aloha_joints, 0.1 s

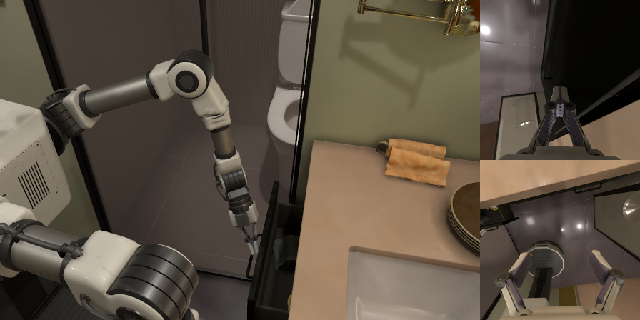R joints 133 0 38 0 -94 0, 680 -248 553, 0 0 -100, 0 -100 0, 96. L joints 118 16 104 113 -19 -19, 609 272 152, 44 -32 -84, 87 37 31, 0. Torso joints 423. Camera 842 -428 1140, -28 70 -66, 93 37 0
[2.062, 0.287, 1.812, 1.979, -0.339, -0.332, 0.00, 2.315, 0.000, 0.670, 0.000, -1.643, 0.000, 1.00, 0.423]

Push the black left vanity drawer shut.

[1.977, 0.292, 1.723, 2.204, -0.496, -0.565, 0.00, 2.313, -0.001, 0.666, 0.000, -1.646, 0.001, 1.00, 0.423]
